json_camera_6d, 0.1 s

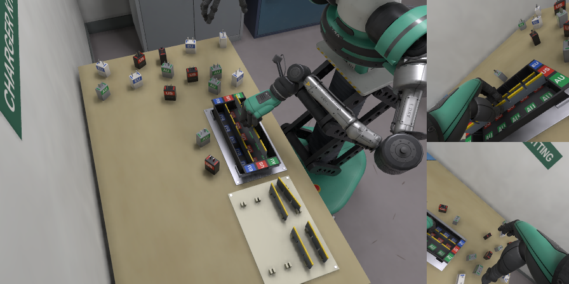R 39 -374 1046, 0 59 80, -92 32 -24, 96, tips 15 -12 123, 21 106 124, 4 106 125, -13 107 122, -28 104 102. L 117 -63 1130, -9 63 77, 96 -16 24, 0, tips 15 -41 125, 24 -55 126, 7 -54 125, -10 -44 56, -22 -42 51. Base. Camera 1751, 0 -59 -80
{"right": {"position": [0.039, -0.374, 1.046], "rotation": [0.399, 0.738, -0.544, -0.917, 0.320, -0.238], "gripper": 0.096, "thumb": [0.015, -0.012, 0.123], "index": [0.021, 0.106, 0.124], "middle": [0.004, 0.106, 0.125], "ring": [-0.013, 0.107, 0.122], "little": [-0.028, 0.104, 0.102]}, "left": {"position": [0.117, -0.063, 1.130], "rotation": [-0.276, -0.762, 0.585, 0.957, -0.161, 0.242], "gripper": 0.000, "thumb": [0.015, -0.041, 0.125], "index": [0.024, -0.055, 0.126], "middle": [0.007, -0.054, 0.125], "ring": [-0.010, -0.044, 0.056], "little": [-0.022, -0.042, 0.051]}, "base": [0.000, 0.000, 0.000]}

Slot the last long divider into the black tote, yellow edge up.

{"right": {"position": [0.038, -0.375, 1.046], "rotation": [0.399, 0.738, -0.544, -0.917, 0.320, -0.238], "gripper": 0.096, "thumb": [0.015, -0.012, 0.123], "index": [0.021, 0.106, 0.124], "middle": [0.004, 0.106, 0.125], "ring": [-0.013, 0.107, 0.122], "little": [-0.028, 0.104, 0.102]}, "left": {"position": [0.117, -0.058, 1.137], "rotation": [-0.276, -0.785, 0.554, 0.955, -0.159, 0.250], "gripper": 0.000, "thumb": [0.016, -0.055, 0.119], "index": [0.022, -0.048, 0.123], "middle": [0.006, -0.046, 0.122], "ring": [-0.010, -0.044, 0.055], "little": [-0.022, -0.042, 0.050]}, "base": [0.000, 0.000, 0.000]}
